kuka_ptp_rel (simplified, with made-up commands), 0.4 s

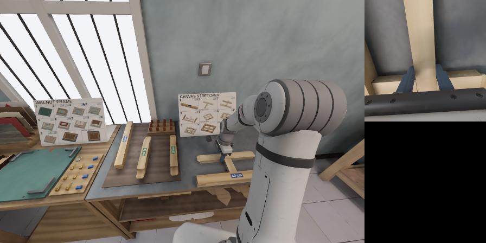R joints -4 19 120 0 41 -103, 494 28 26, -1 0 -100, 96 28 -1, 39. Torso joints 412. Base. Camera 10 166 618, 79 15 -60, 18 -98 0

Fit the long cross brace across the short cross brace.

PTP_REL {A1 0.09, A2 0.07, A3 -0.08, A4 0.29, A5 0.07, A6 0.19}
GRIP(55.3)
